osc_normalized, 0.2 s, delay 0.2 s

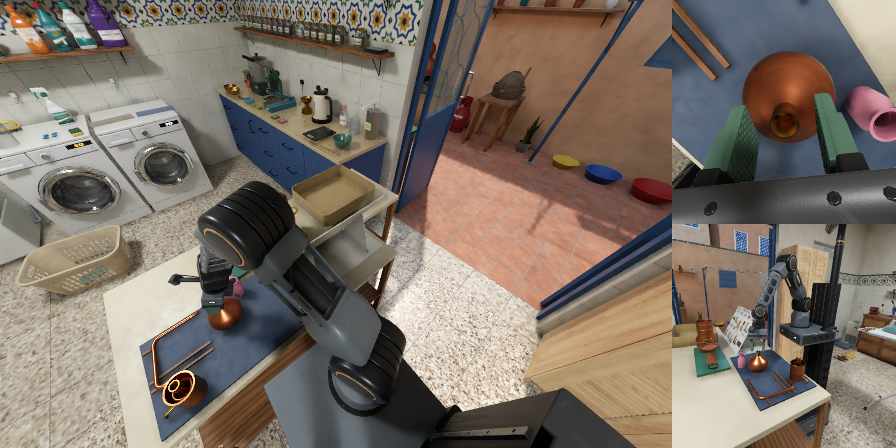R 475 227 951, 14 31 -94, 90 -43 0, 46. Base. Camera 4 118 1613, 55 -42 -72, -61 -80 0

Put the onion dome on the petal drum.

[0.004, 0.002, -0.035, 0.000, 0.000, 0.000, 0.01, 0.000, 0.000, 0.000]
